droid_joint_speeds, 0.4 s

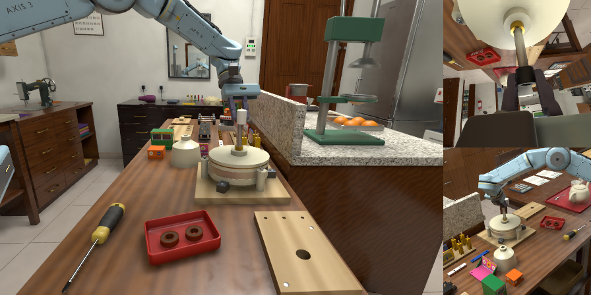R joints 1 59 7 57 -67 96 -85, 702 -75 202, -16 -53 -83, 95 -30 1, 24. Torso joints 583. Base. Camera 323 -576 312, 53 79 -31, 84 -55 2

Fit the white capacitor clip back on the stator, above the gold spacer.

[0.01, 0.13, 0.01, 0.05, 0.03, -0.19, 0.18, 1.00, -0.001, 0.000, 0.000, 0.000]
